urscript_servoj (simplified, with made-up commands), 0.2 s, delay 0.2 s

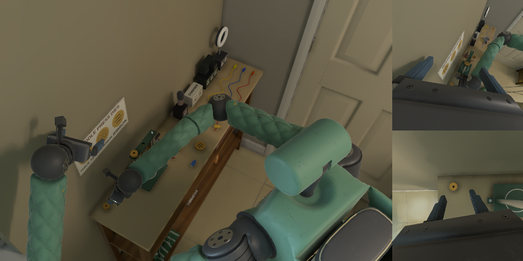R joints 73 0 -91 101 -134 85 69, 617 345 114, 42 22 -88, 54 -84 5, 55. L joints 44 62 4 126 -82 90 -4, 601 391 561, 55 -58 -60, -78 -62 -11, 110. Torso joints 679. Camera -99 565 1467, 45 -41 -80, -64 -77 3
right: servoj([1.2809, -0.0068, -1.5872, 1.7714, -2.3367, 1.4793, 1.2091])
right: rq_move(128)
left: servoj([0.7619, 1.0738, 0.0743, 2.1972, -1.4241, 1.5739, -0.0724])
left: rq_move(0)
set_torso([0.679])

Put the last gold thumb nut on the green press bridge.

right: servoj([1.2063, -0.0437, -1.6377, 1.7190, -2.5215, 1.4648, 1.3888])
left: servoj([0.7630, 1.0733, 0.0728, 2.1976, -1.4247, 1.5736, -0.0717])
